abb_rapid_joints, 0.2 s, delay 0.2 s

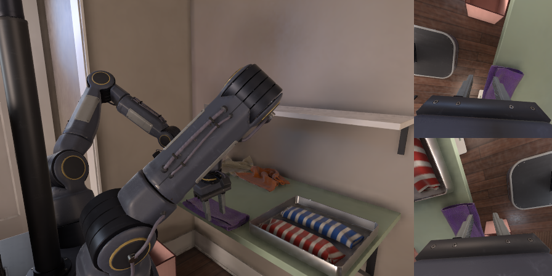R joints 4 43 38 111 -62 55 -10, 427 -59 72, 14 0 -99, -98 14 -14, 45. L joints 19 36 41 116 -62 52 -21, 427 140 71, 14 0 -99, 98 14 14, 45. Torso joints 461. Base. Camera -93 -622 489, 64 74 -22, 76 -65 -1
T_ROB_R: MoveAbsJ [4.2,42.8,37.9,111.3,-61.7,54.9,-10.2], vmax, fine, tool0;
T_ROB_R: g_MoveTo 44.6;
T_ROB_L: MoveAbsJ [19.2,36.2,40.9,116.2,-61.9,52.1,-20.9], vmax, fine, tool0;
T_ROB_L: g_MoveTo 44.9;
Set_torso [460.9];
Set_base [0.0,0.0,0.0];

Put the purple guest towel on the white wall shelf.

T_ROB_R: MoveAbsJ [2.5,42.1,36.5,113.3,-65.1,52.9,-6.6], vmax, fine, tool0;
T_ROB_L: MoveAbsJ [18.2,35.3,39.8,118.8,-65.9,49.2,-17.4], vmax, fine, tool0;
